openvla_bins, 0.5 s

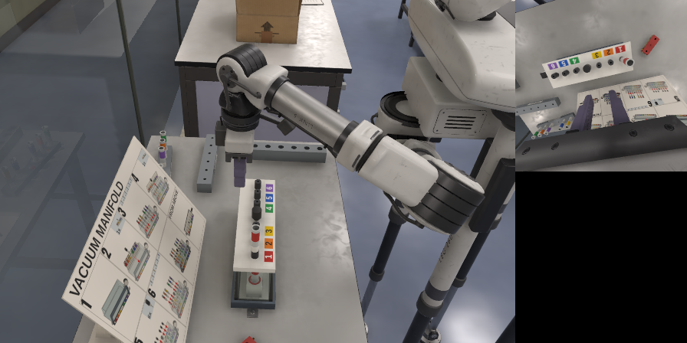R -34 6 835, -4 77 64, -3 64 -77, 28. Base. Camera 827, 3 -77 -64

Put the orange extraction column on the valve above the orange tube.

87 87 205 128 128 128 65 128 128 128
